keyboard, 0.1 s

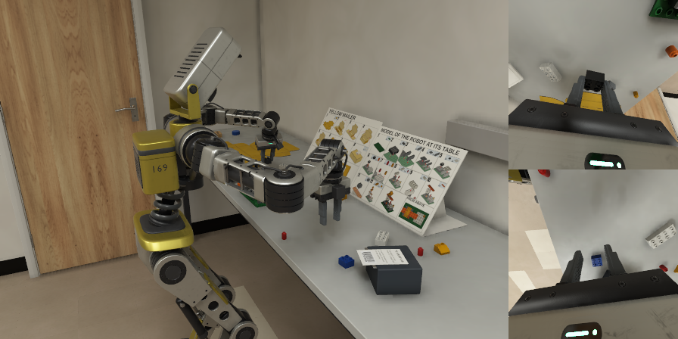R 201 532 1117, 0 100 0, 86 0 51, 40. L 36 544 1784, -10 91 40, -97 1 -26, 30. Base. Camera 644, -1 32 95, 100 4 0

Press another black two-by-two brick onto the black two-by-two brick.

L> a9 r1 s22 q1 x10
